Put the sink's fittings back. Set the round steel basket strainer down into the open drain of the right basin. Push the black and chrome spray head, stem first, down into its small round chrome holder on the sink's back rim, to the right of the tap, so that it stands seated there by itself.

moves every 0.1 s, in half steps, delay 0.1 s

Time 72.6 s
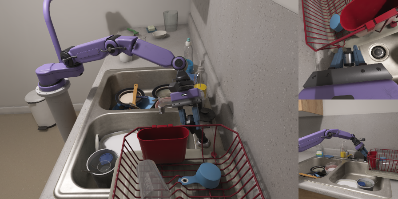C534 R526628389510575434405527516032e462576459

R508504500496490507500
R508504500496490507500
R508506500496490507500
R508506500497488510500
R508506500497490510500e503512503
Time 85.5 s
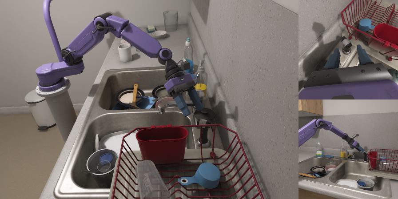C534 R530618404540564434422487439054e454557470

R498456587495484484500
R502464595495484484500
R504468595494484486500
R504472595494486486500
R506476596494486486500
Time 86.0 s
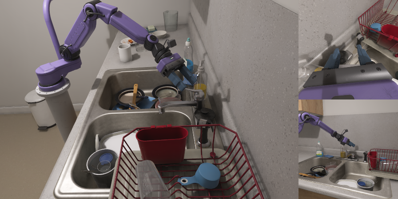C534 R529607429559552439431494428054e441548488

R505480594496486486500
R503484591497488489500
R504490589497490491500
R505494585497492491500
R513500579497492491500
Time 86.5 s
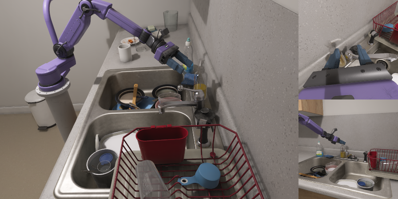C534 R530603454571543445439498421054e433547503

R521506567498492493500
R528512538499494496500e525502508
R532516510e533506494
R522510496e526506491
R509504499e512500495
